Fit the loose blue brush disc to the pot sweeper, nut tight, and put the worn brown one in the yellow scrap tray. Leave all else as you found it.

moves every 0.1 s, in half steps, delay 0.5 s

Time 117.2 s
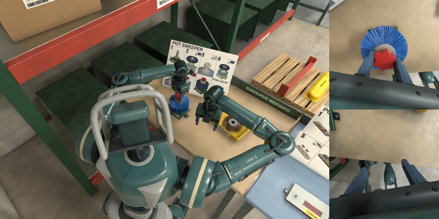C551 R545721402500600500592500460076e599677350 L517735459500600500543500409042e444687440

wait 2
L500496500499498502538
L500480500
L498462499
L485442497
L467434492
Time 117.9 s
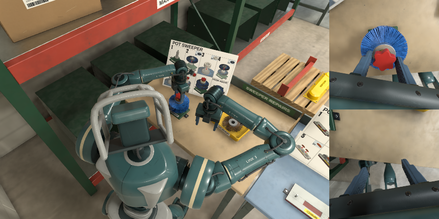C551 R545721402500600500592500460076e599677350 L517735459500600500543500410060e444687440

L442446486
L421466482
L414476482498500499500
L418480482
L437486487
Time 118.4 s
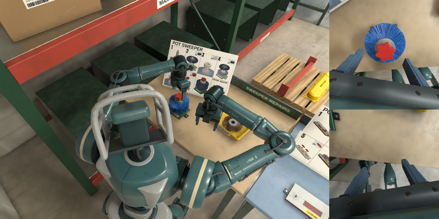C551 R545721402500600500592500460076e600677350 L513724458500600500544500410089e441682440

L458492491
L480496494
hold
hold
hold
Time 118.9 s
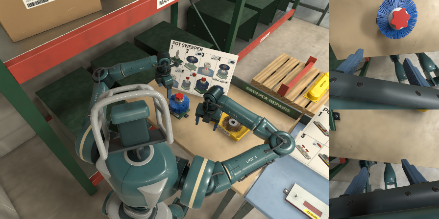C551 R545721402500600500592500460076e600677350 L493717454501600500544500410089e420680442

hold
hold
hold
hold
hold
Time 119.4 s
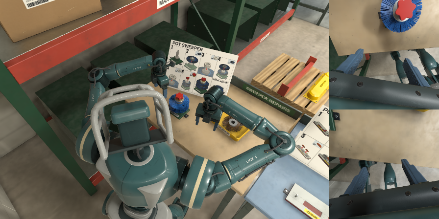C551 R545721402500600500592500460076e600677350 L490717453500600500544500410089e418680442

hold
hold
hold
hold
hold
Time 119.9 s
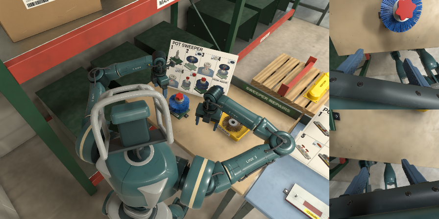C551 R545721402500600500592500460076e599677350 L490717453500600500544500410089e418680442

done
